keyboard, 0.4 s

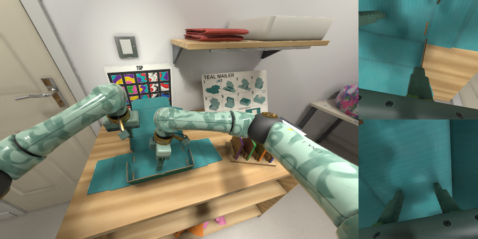R -87 428 301, -23 97 -5, 22 0 -98, 60. L -209 349 372, -6 95 29, -98 1 -22, 0. Base. Head -15 36. Camera 445, 0 59 81, 100 0 0

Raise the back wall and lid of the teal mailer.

L> d11 f16 s53 i3 j1
